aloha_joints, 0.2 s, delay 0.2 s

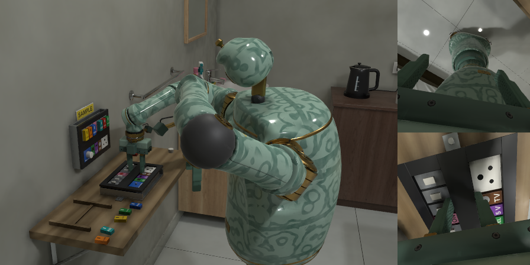R joints 112 75 -115 114 115 -92 0, 422 -384 900, -1 0 -100, -91 40 0, 36. L joints 134 38 -87 136 -87 106 -115, 278 122 1112, 0 0 -100, 0 -100 0, 110. Torso joints 287. Base. Camera 409 1041 1567, -14 -93 -35, -99 15 2
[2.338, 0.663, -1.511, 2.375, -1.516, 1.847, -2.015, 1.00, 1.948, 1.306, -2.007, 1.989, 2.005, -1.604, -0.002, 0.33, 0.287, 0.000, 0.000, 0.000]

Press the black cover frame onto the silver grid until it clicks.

[2.338, 0.663, -1.511, 2.374, -1.516, 1.847, -2.016, 1.00, 1.947, 1.307, -2.007, 1.991, 2.004, -1.602, -0.002, 0.42, 0.287, 0.000, 0.000, 0.000]
